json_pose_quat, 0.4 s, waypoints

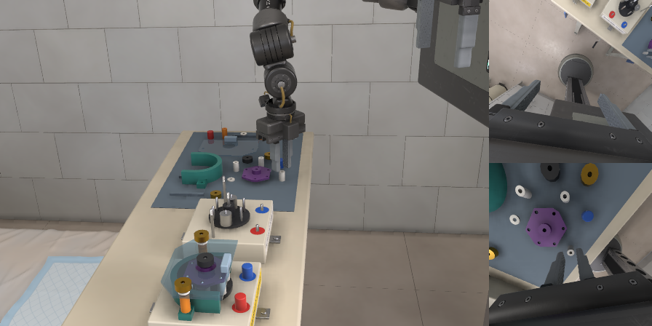R 405 -281 43, 0 0 -100, -89 -45 0, 23. L 255 142 403, 0 0 -100, 0 -100 0, 110. Base. Camera 684 932 623, -14 -90 -42, -98 18 -4
{"right": {"position": [0.405, -0.281, 0.043], "rotation": [0.000, 0.853, -0.522, 0.002], "gripper": 0.023}, "left": {"position": [0.255, 0.142, 0.403], "rotation": [0.000, 1.000, 0.000, 0.000], "gripper": 0.110}, "base": [0.000, 0.000, 0.000]}

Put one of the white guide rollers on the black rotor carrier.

{"right": {"position": [0.405, -0.282, 0.024], "rotation": [-0.001, 0.852, -0.523, 0.002]}, "left": {"position": [0.256, 0.142, 0.403]}}
